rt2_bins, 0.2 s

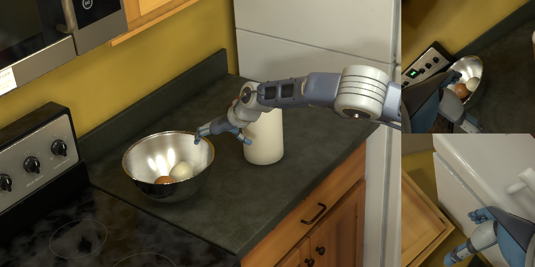R 631 -192 535, 88 45 13, 44 -89 9, 81, tips 13 -10 103, 18 89 104, 3 90 105, -11 90 102. L 837 332 157, 12 -14 -98, -91 -41 -5, 81, tips 13 31 89, 18 -109 89, 3 -110 91, -11 -110 88. Camera -182 1481 1163, 59 -61 -53, -76 -64 -10

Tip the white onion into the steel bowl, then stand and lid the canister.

0 128 128 128 128 128 128 0 128 128 128 128 128 128 128 128 128 128 128 128 130 131 120 128 128 128 0 128 121 133 128 132 132 128 133 132 128 134 132
